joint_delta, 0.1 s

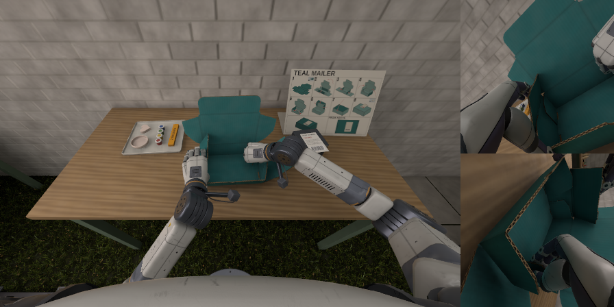R joints 38 38 -53 108 44 -55 -46, 564 -100 819, 60 -13 -79, 7 99 -11, 0, tips 12 40 123, 25 54 126, 5 52 124, -12 52 120, -28 51 110. L joints -3 10 -38 132 -43 -71 43, 469 99 875, 55 8 -83, -82 -11 -56, 96, tips 15 18 121, 20 -111 121, 4 -111 123, -13 -111 119, -28 -109 99. Torso joints 659. Base. Head 0 50. Camera 124 1 1367, 65 0 -76, 0 -100 0

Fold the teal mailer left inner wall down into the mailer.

R499495492486506500492501t506528487i495484493m500496498r500501500l500500500 L498525502480493561531500t500499500i503501501m500500500l500499500 T499 B500500500
